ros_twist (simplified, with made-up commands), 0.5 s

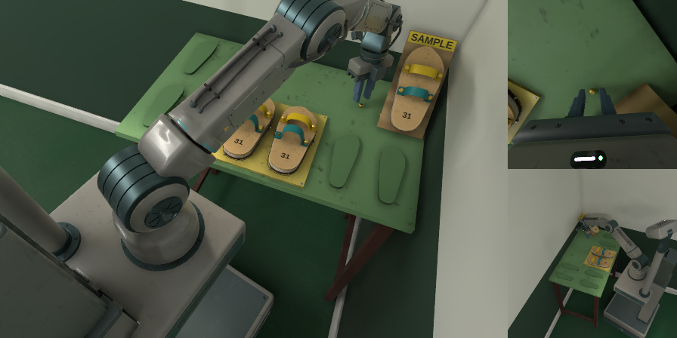R 706 -171 35, -7 -11 -99, 84 -54 0, 26. Base. Camera -94 -294 700, 50 29 -82, 55 -84 3

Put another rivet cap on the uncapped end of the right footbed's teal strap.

twist: {linear: {x: 0.000, y: 0.000, z: -0.018}, angular: {x: 0.00, y: 0.00, z: 0.00}}
gripper: {position: 0.026}
cmd_vel: {linear: {x: 0.000, y: 0.000}, angular: {z: 0.000}}
